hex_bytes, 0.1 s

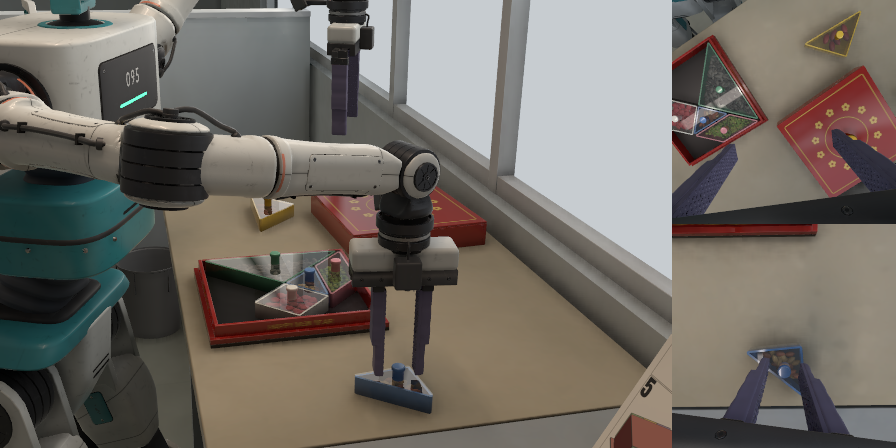R 88 543 961, 0 100 0, 100 0 9, 40. L 22 338 1452, 0 100 0, 16 0 99, 128. Base. Camera 593, 1 35 94, 100 -2 0

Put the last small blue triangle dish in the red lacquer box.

803801811800800800B03800800800800800800000800800800
